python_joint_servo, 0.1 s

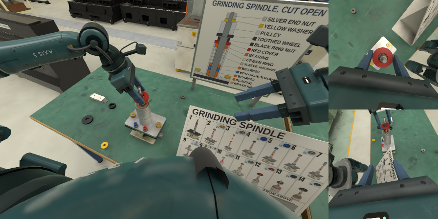R joints 90 69 -74 132 -61 57 -25, 339 -102 346, 6 74 -67, 100 -9 0, 54. L joints 88 66 -83 122 -82 72 -14, 406 189 249, 14 -38 -92, -94 -35 0, 56. Torso joints 493. Base. Head 15 50. Camera 104 20 566, 62 17 -77, 26 -97 0
right.servo_j([1.566, 1.204, -1.300, 2.305, -1.067, 0.987, -0.434])
right.gripper.move(0.054)
left.servo_j([1.528, 1.153, -1.444, 2.132, -1.440, 1.253, -0.246])
left.gripper.move(0.056)
torso.move(0.493)
base.move(0.000, 0.000, 0.000)
head.move(0.263, 0.873)

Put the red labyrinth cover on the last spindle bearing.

left.servo_j([1.496, 1.159, -1.458, 2.136, -1.471, 1.222, -0.254])
left.gripper.move(0.046)
